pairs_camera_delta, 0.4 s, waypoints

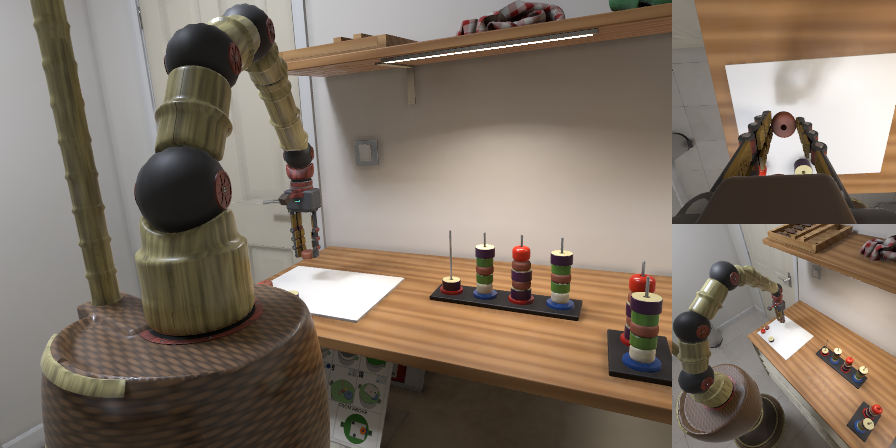R -81 74 1362, 8 97 24, 85 6 -52, 39. Base. Camera 482, -8 -97 -23

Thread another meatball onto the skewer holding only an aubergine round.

position x=+87 y=-29 z=-47 rotation rx=-0.3 ry=+0.1 rz=-0.2 grip=-1 | base forward=+0 left=+0 turn_left=+0.0
